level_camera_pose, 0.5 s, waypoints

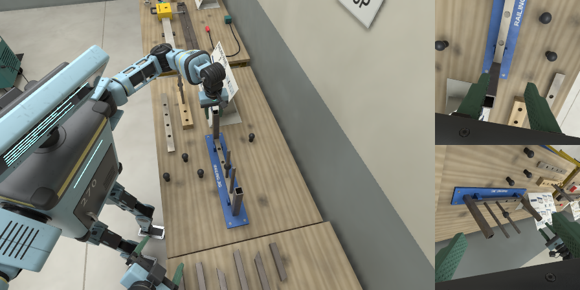R -146 707 130, 13 65 75, -77 -42 49, 110. L -12 775 694, 1 100 -2, -98 1 -22, 46. Base. Camera 1088, 0 82 57, 100 0 0
R464677283513565575423458549110 L497694423501600498402501478046 B500500500

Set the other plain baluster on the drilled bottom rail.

R464677283513565575424458549110 L476700467501600498402500478046
